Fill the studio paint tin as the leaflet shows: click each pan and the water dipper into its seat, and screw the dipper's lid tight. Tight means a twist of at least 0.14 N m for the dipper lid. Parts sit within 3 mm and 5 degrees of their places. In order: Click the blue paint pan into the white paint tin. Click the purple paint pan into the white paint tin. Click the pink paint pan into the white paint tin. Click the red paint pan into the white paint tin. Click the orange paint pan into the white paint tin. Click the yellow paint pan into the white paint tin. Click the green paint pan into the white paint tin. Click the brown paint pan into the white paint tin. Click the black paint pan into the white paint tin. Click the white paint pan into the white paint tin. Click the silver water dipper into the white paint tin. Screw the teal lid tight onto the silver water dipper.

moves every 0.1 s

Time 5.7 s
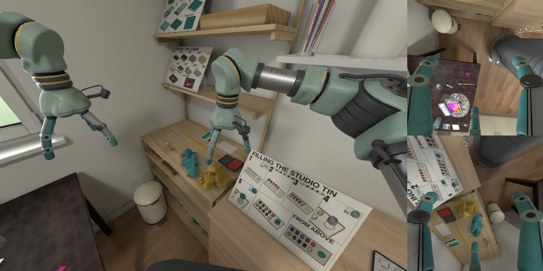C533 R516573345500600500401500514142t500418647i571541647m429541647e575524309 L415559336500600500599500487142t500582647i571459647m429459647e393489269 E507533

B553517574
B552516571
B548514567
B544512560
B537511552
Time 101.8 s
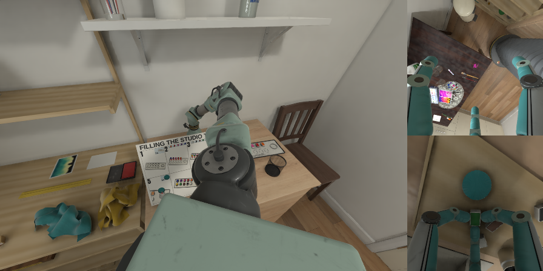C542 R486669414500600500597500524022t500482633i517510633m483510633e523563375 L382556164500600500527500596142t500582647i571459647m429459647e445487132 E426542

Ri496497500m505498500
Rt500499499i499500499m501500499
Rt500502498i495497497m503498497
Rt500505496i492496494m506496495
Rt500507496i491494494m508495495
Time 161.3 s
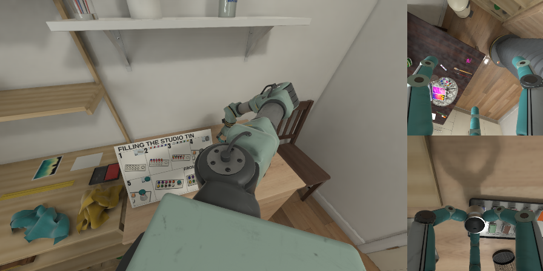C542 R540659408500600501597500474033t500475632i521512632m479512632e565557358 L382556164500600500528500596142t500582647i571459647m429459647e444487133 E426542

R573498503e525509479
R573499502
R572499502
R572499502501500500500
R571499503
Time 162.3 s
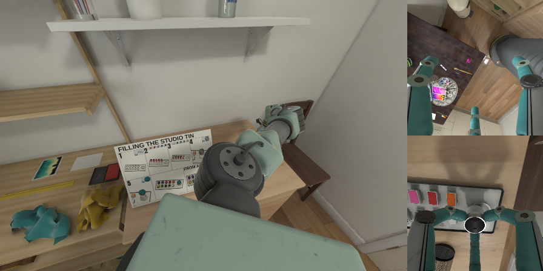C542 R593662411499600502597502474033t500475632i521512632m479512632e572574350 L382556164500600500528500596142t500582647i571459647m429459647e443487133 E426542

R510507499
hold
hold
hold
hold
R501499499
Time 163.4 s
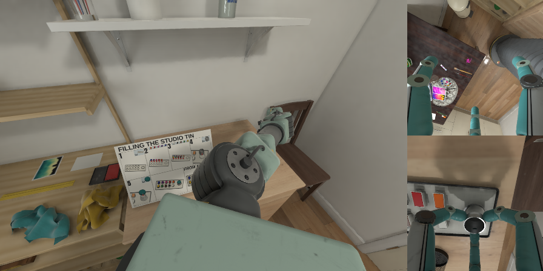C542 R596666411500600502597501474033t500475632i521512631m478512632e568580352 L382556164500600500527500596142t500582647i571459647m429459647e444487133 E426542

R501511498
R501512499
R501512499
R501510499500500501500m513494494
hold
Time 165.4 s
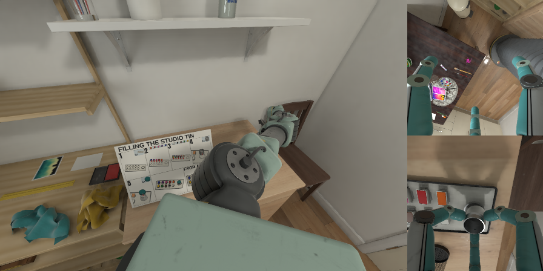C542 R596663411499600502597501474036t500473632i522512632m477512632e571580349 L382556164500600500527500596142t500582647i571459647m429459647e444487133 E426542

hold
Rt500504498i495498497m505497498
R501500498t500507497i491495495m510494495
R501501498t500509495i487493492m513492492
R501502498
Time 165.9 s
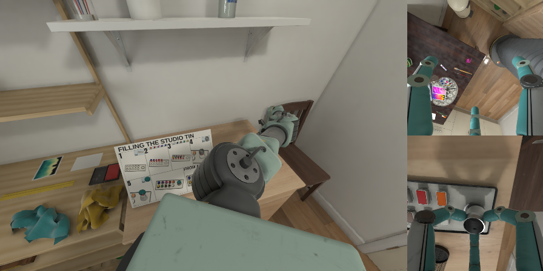C542 R596663411499600502597501474034t500474632i521512631m478511632e570580349 L381556164500600500528500596142t500582647i571459647m429459647e444487133 E426542

R500501499
Rt500508496m512494493
hold
hold
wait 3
Re497497504
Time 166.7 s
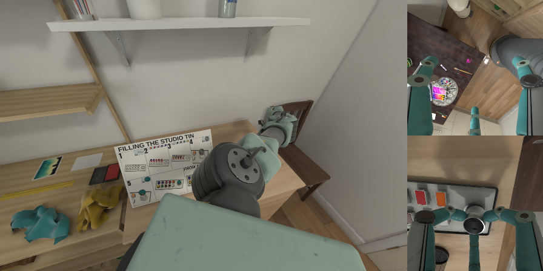C542 R596664411499600502597501474033t500475632i521513631m478511632e570581349 L381556164500600500527500596142t500582647i571459647m429459647e443487133 E426542

R501500501
R500500502
R499501502
R499501501500500501500
R501502500e493507502
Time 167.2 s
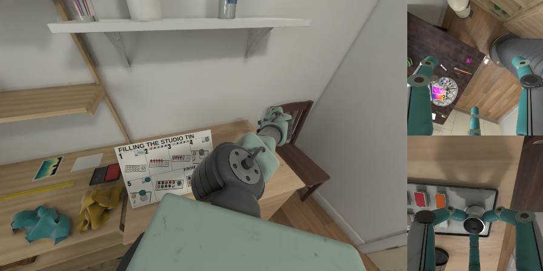C542 R596665411499600502597502474033t500475632i521513631m478511632e567582351 L381557164500600500527500596142t500582647i571459647m429459647e443487133 E426542

R500504499e493508505
R501507499
R501508498i488492492
R499510498e476513512
R499512498e475513511
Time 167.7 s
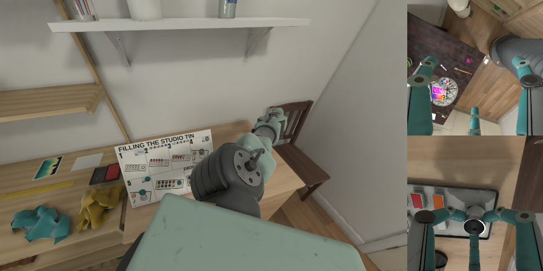C542 R596667412498600503597502474033t500475631i521513630m478511631e562585355 L382556164500600500528500596142t500582647i571459647m429459647e444487134 E426542

Re479511509
Ri489493495m513495494e488509504
R499509498499500500500e495505500
Re498504498
R499509498
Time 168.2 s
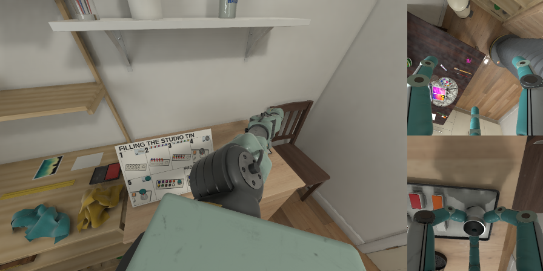C542 R597667413500600503597501475034t500475630i521513629m478511630e557586359 L382556164500600500528500596142t500582647i571459647m429459647e444487134 E426542

hold
hold
hold
R500504500t500505499i492494498m510496497e517497491
R500498500t500504500i494496500m508497499e531489485
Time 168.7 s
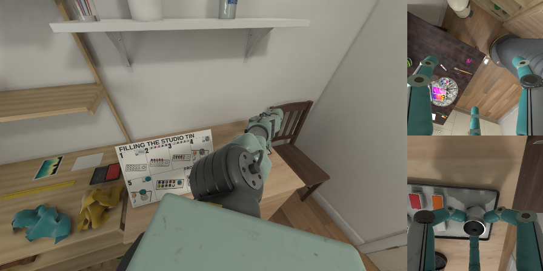C542 R597667413500600503597501475034t500475630i521513629m478511630e557587358 L382557164500600500527500596142t500582647i571459647m429459647e444487134 E426542

R500494500t500502500i496497500m506498499e535485483
R500491499t500502500i497497500m505499499
R500489499500500501500t500501500i497498499
R500487498i497499499m503498499
Rt500501500i497499499
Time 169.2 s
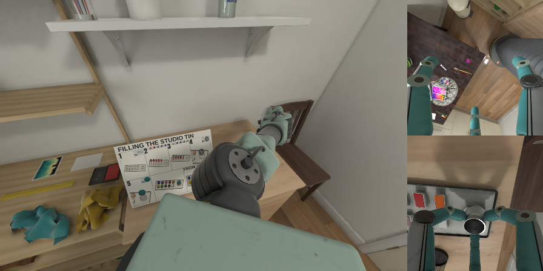C542 R596664412499600502597502474035t500474632i522512632m478512632e567580351 L381556164500600500528500596142t500582647i571459647m429459647e443487133 E426542

Rm502499500
Ri498499499
R501498499
hold
Rt500501500i498500500
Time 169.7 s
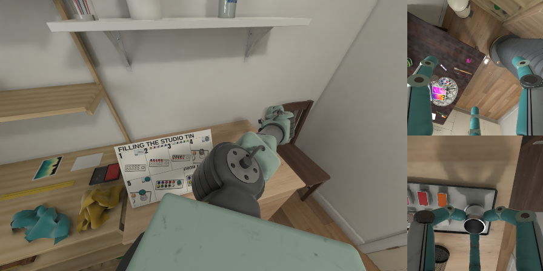C542 R596663412499600502597502474036t500473632i522513632m477512633e568579351 L382556164500600500527500596142t500582647i571459647m429459647e443487133 E426542

hold
R500496499m502498499
Ri498499499e502502496
R501495499
R501496498m502499499
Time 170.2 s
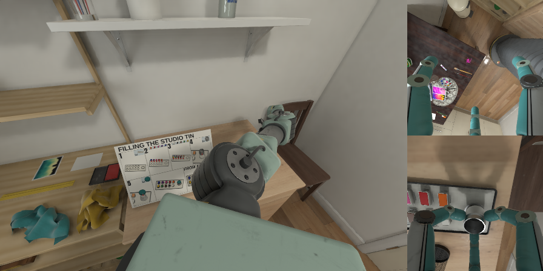C542 R596662412499600502597502475036t500473633i522513632m477512633e569580350 L381556164500600500528500596142t500582647i571459647m429459647e444487133 E426542

hold
hold
hold
hold
R500499499t500503499i496498498m505498498
R500500499t500505497i492496495m508496496
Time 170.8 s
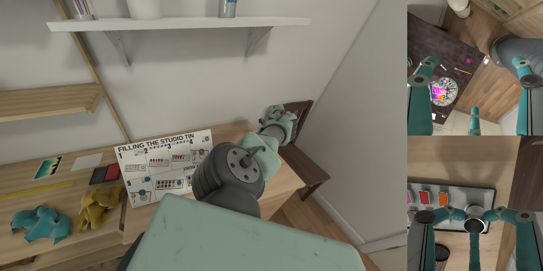C542 R596662412499600502597502474035t500474633i521513632m477512632e570579350 L381556164500600500527500596142t500582647i571459647m429459647e444487133 E426542

R500501499t500506497i491495495m509494495
R500501499t500506497i491495495
Rm509495495
R501500499t500506497i491495495
R501499499m510495495
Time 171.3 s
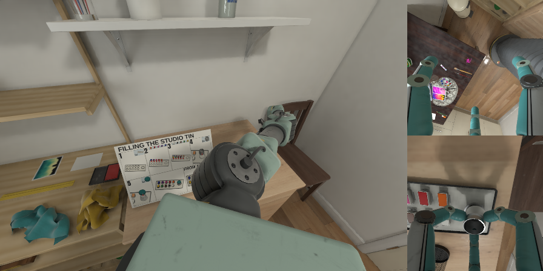C542 R596663412499600502597502474034t500474632i521513631m477511632e569580350 L381556164500600500528500596142t500582647i571459647m429459647e444487133 E426542

hold
Rt500507497i491494494
Ri490494494
R501500499
R501504499m511494494
R500507499t500507496i489494493
R500508499i489493493
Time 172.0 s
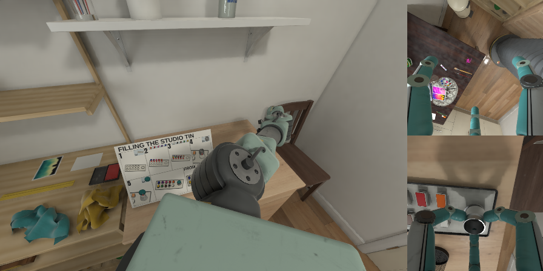C542 R596664412498600502597502474033t500475632i520513631m478511632e567581351 L381556164500600500527500596142t500582647i571459647m429459647e443487133 E426542

R500508499t500508496
R501508499m512493494
R501509499m512493493
R500508499e476510512
R500508498e480508510
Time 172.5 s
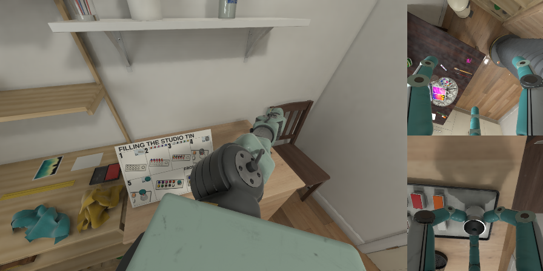C542 R596666413499600503597502475033t500475631i521513630m478511631e561585356 L382557164500600500527500596142t500582647i571459647m429459647e444487134 E426542

R500508498500500500500e487506507
Re494505503
hold
Ri489493495m513495494
hold
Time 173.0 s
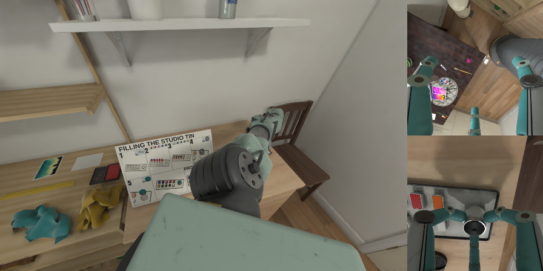C542 R596667413499600503597502475033t500475630i521513630m478511631e558586358 L382557164500600500527500596142t500582647i571459647m429459647e444487134 E426542

hold
R501503500e516499488
R500497499e532493481
R500494498
R500491497
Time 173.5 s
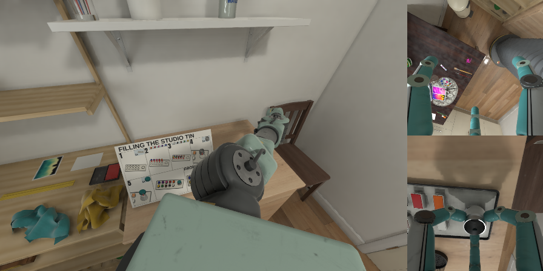C542 R596666412499600502597502475033t500475631i521512631m479512631e565584353 L382556164500600500528500596142t500582647i571459647m429459647e444487133 E426542

R499490496
R499489495
hold
hold
hold
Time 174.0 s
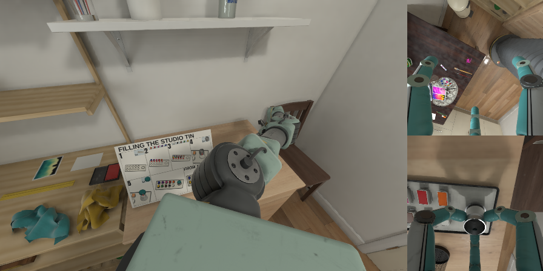C542 R596664411499600503597502474033t500475631i521512631m479512631e571581348 L381556164500600500527500596142t500582647i571459647m429459647e444487133 E426542

hold
Ri487493493m511493495
hold
R499498499
R497498499 B497500500
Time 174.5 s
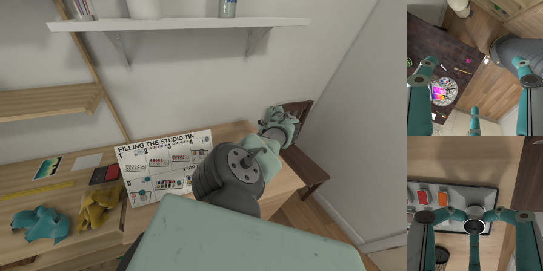C542 R595664411499600503597502474033t500475632i521512632m478511632e571581348 L382556164500600500528500596142t500582647i571459647m429459647e443487133 E426542

R494498500 B493499500
R490499501 B489499500
R489499501 B488499500
R486499502 B486499500
R484498502 B485499500
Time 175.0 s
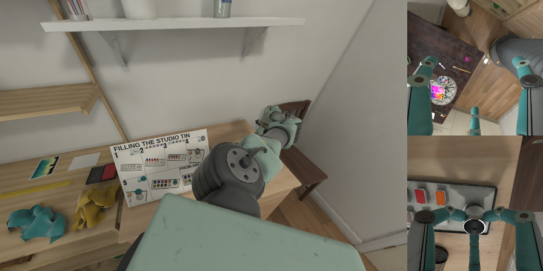C542 R591664412499600503597502474033t500475632i521512632m478511632e571580347 L382556164500600500527500596142t500582647i571459647m429459647e443487133 E426542

R483498503 B486499500
R485498502 B488499500
R487498501 B490499500
R491498501 B493500500
R495499500
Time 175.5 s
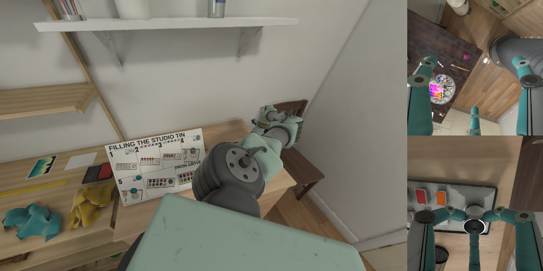C542 R585664413499600503597502474033t500475632i521512632m478511632e572579347 L381556164500600500527500596142t500582647i571459647m429459647e443487133 E426542

hold
hold
hold
hold
hold
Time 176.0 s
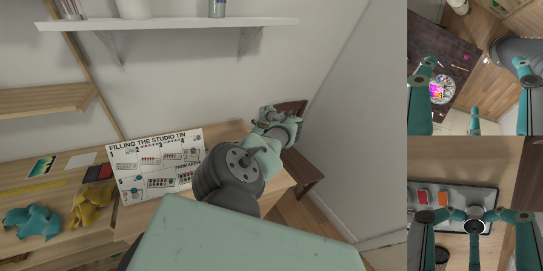C542 R585664413499600503597502474033t500475632i521512632m478511632e573579347 L382556164500600500527500596142t500582647i571459647m429459647e444487133 E426542

hold
R500502499497500501500
R499504500494500501500
R498504501
R499503501
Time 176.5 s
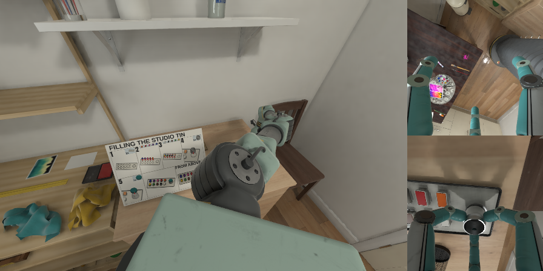C542 R584665413498600498597502474033t500475632i521512632m478511632e568581351 L382556164500600500527500596142t500582647i571459647m429459647e444487133 E426542

R500501499499500500500
hold
hold
hold
hold
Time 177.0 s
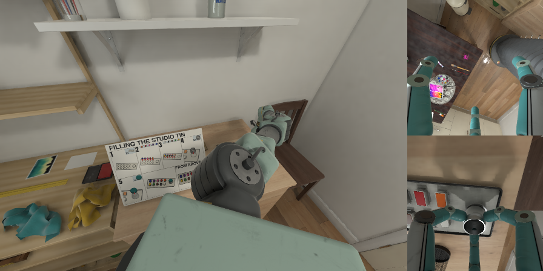C542 R585666413498600497597502474033t500475632i521512632m478511632e566582352 L382556164500600500527500596142t500582647i571459647m429459647e444487133 E426542

hold
R501499500
R503499499
hold
hold
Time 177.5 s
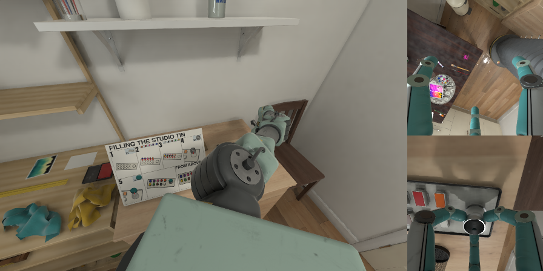C542 R585666413498600497597502474033t500475632i521512632m478511632e566582352 L382556164500600500528500596142t500582647i571459647m429459647e444487133 E426542

R501500499
R501502499
hold
hold
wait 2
R501501499t500510495i485492490m515493492
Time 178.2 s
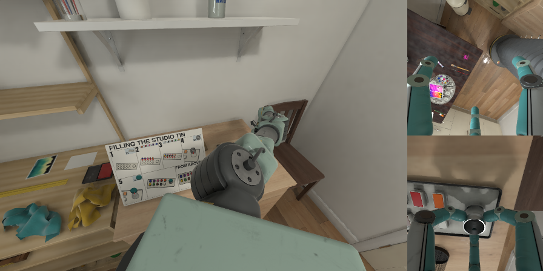C542 R585667413498600497597501474033t500475632i520512632m478511632e565583353 L382556164500600500527500596142t500582647i571459647m429459647e444487133 E426542

R501503499t500511495
R501506500i485492489
R501509499
R501509499
hold
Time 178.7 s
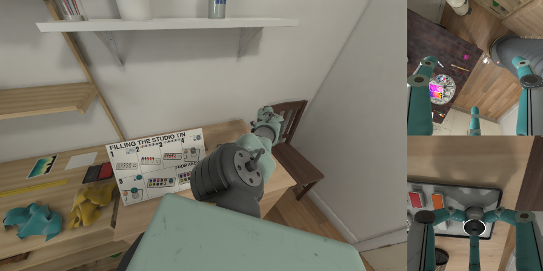C542 R586668414498600497597502474033t500475631i520513631m478511631e562585355 L382557164500600500527500596142t500582647i571459647m429459647e444487134 E426542

hold
hold
R501502499t500509497i488492494m514493494e505504496
R501496499t500506498i491494496m511495496
R501492499t500504499i494495498m508497498
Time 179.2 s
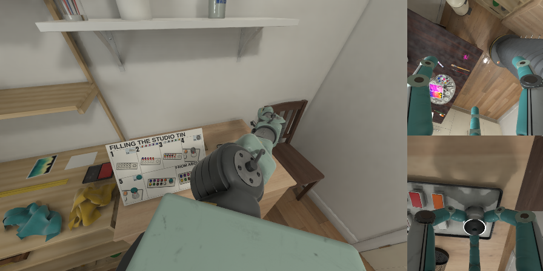C542 R585667413498600497597502474033t500475631i521513631m478511631e563585354 L382556164500600500528500596142t500582647i571459647m429459647e444487133 E426542

R501488499t500503499i495496498m506498498
R500486499t500502499i496497498m505498498
R500485498i497498498m504499499
Rt500502499i497499498
R501493498t500502499i498499498m503500499
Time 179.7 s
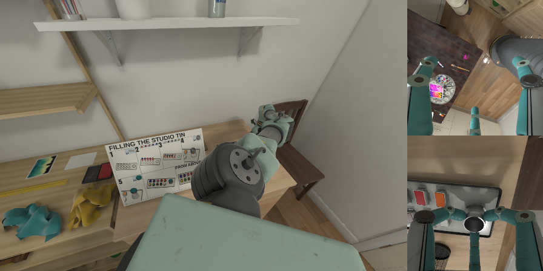C542 R585664413498600497597501474032t500475632i520512632m479511632e568581351 L382556164500600500528500596142t500582647i571459647m429459647e444487133 E426542

R501495499
R500499499t500501500i499499500m502499500
hold
R500500499m501500500
R501496499t500493501i509505502m491506501
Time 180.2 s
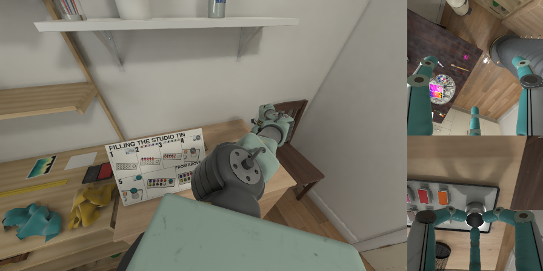C542 R585663413498600497597501474029t500476632i519511631m481511632e568581351 L382556164500600500527500596142t500582647i571459647m429459647e443487133 E426542

R501492499i511506502m489507501
R501486499i508505502m492505501
R501483499i503501500m497501500
R500484498t500499500i499500500m500499500
R500489498m501499500
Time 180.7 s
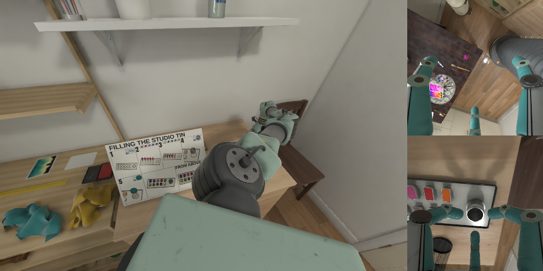C542 R585658413498600497597501474048t500469633i528516633m472516633e570578350 L382556164500600500528500596142t500582647i571459647m429459647e444487133 E426542

hold
hold
hold
hold
B501500500
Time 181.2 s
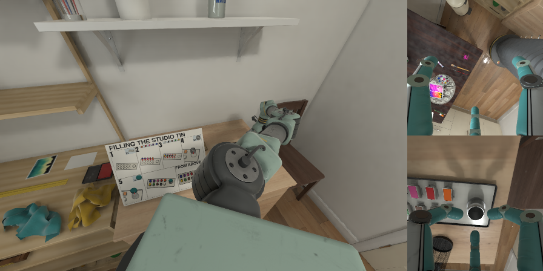C542 R585658413498600497597501474047t500468633i527516633m473516633e571577350 L382556164500600500528500596142t500582647i571459647m429459647e444487133 E426542

B508502499
B518504498
B524505497
B519504498
hold
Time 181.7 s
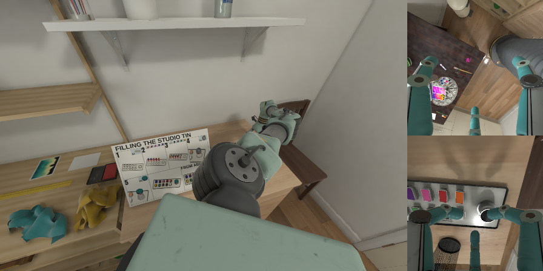C542 R586657413498600497597501474047t500468633i527516633m473516633e573577349 L382557164501600500528500596142t500582647i571459647m429459647e446487133 E426542

hold
hold
hold
R501499500
hold
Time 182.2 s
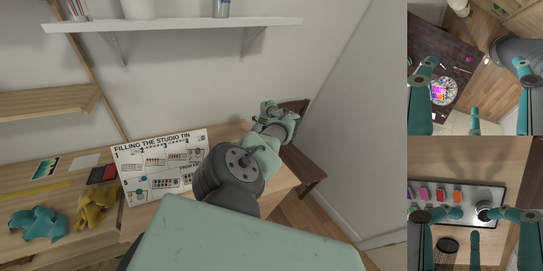C542 R584658413497600497597502474047t500468633i527516633m473516633e569577350 L381556164500600500527500596142t500582647i571459647m429459647e442487133 E426542

hold
hold
hold
hold
hold
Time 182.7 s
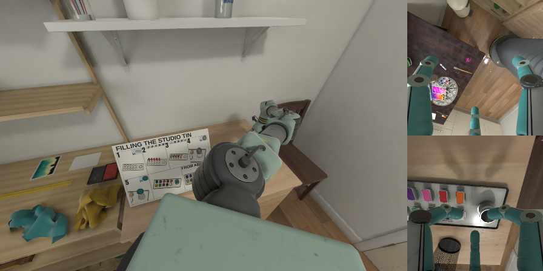C542 R585658413498600497597501474047t500468633i527516633m473516633e571577350 L382556164500600500527500596142t500582647i571459647m429459647e444487133 E426542

hold
hold
hold
Re500493501
Re499489505
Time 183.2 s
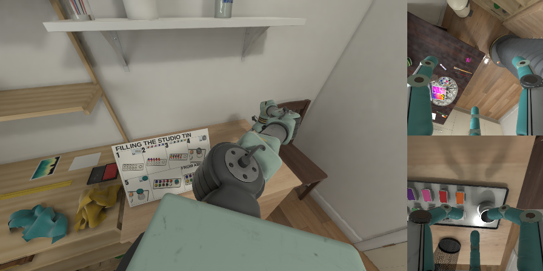C542 R585658413498600497597501474047t500468633i527516633m473516633e571577350 L382556164500600500528500596142t500582647i571459647m429459647e444487133 E426542

Re498486506
Re496484508
hold
Re495486508
Re495487507
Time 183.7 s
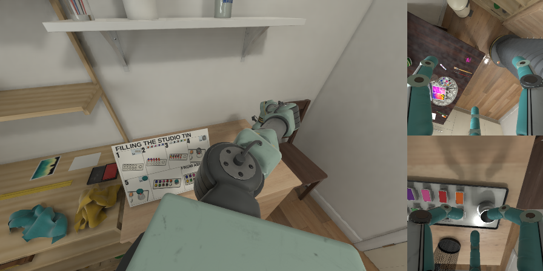C542 R585658413498600497597501474047t500468633i527516633m473516633e570571352 L381556164500600500528500596142t500582647i571459647m429459647e443487133 E426542

Re494487508
hold
hold
hold
hold
R493499499
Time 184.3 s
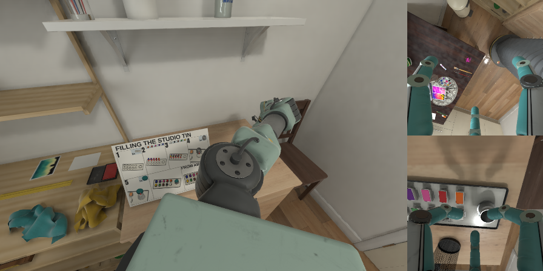C542 R585658413498600497597501474047t500468633i527516633m473516633e568568354 L382556164500600500527500596142t500582647i571459647m429459647e444487133 E426542

R483499500
R466499501501499500500e503490500
R451498503501498500500
R438498504501497500500
R431498504501497500500
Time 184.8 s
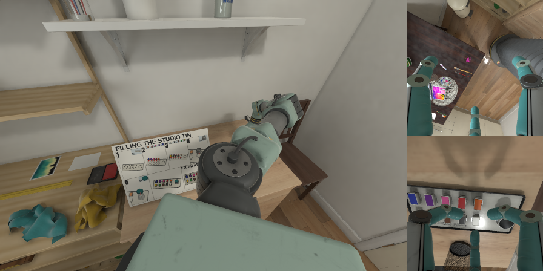C542 R571658414498600498597501476047t500468633i527516633m473516633e568563355 L381556164500600500527500596142t500582647i571459647m429459647e443487133 E426542

R428499504501497500500
R428499504501497500500
R428499504501497500500
R428499505501497501500
R428499504501497501500
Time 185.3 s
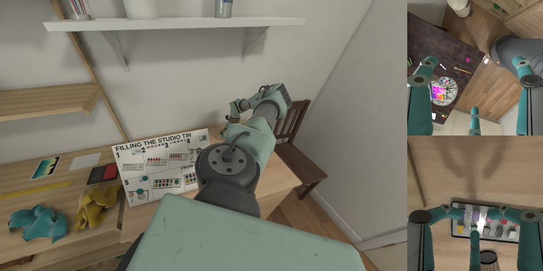C542 R545658416499600499598501480047t500468633i527516633m473516633e559559362 L382556164500600500528500596142t500582647i571459647m429459647e444487133 E426542

R428499504e466502519
R428498504501497500500e463502519
R428498505501497500500e460504518
R428498505501497500500e455504519
R429499504501497500500
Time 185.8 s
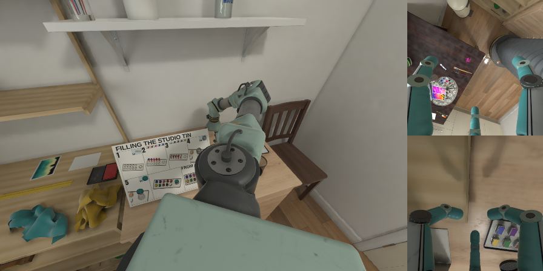C542 R512658419498600500599502484047t500468633i527516633m473516633e544559370 L382556164500600500527500596142t500582647i571459647m429459647e444487132 E426542

R429499504501497500500
R429498504501497500500
R428498505501497500500
R428498504
R428499504501497500500
